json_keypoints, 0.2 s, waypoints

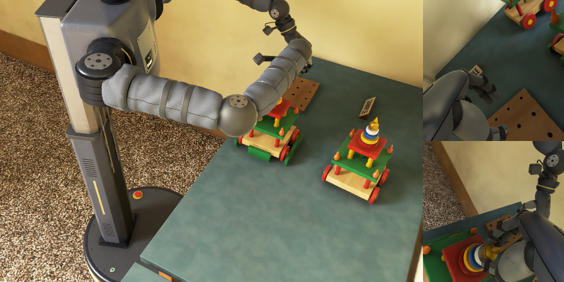R 490 103 253, 0 0 -100, -25 97 0, 17, tips 15 30 124, 24 63 126, 5 62 125, -10 40 59, -21 40 53. L 560 350 152, 0 0 -100, -88 48 0, 40, tips 15 -19 124, 24 -74 125, 7 -74 125, -10 -40 66, -22 -39 59. Base. Camera 447 -990 1101, -10 69 -71, 99 15 0
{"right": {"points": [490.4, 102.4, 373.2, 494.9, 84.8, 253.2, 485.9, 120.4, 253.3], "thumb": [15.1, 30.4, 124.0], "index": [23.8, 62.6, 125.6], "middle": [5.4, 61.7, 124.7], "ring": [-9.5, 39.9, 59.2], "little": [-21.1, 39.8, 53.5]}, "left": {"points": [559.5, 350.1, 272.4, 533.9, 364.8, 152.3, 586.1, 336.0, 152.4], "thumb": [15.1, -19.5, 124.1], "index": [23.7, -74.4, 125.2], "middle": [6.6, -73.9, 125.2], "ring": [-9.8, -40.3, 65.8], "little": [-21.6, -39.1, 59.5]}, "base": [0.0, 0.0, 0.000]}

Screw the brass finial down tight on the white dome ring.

{"right": {"points": [490.8, 104.1, 373.2, 491.3, 92.5, 253.3, 490.4, 113.9, 253.1], "thumb": [17.6, 59.2, 112.1], "index": [21.6, 46.0, 119.7], "middle": [5.9, 50.0, 119.5], "ring": [-9.6, 41.0, 56.9], "little": [-21.1, 40.7, 52.2]}, "left": {"points": [559.4, 350.3, 272.4, 533.9, 364.9, 152.3, 585.9, 336.3, 152.4], "thumb": [15.2, -19.3, 124.1], "index": [23.7, -74.9, 125.2], "middle": [6.7, -74.8, 125.2], "ring": [-10.0, -40.0, 65.8], "little": [-20.9, -38.9, 59.2]}}
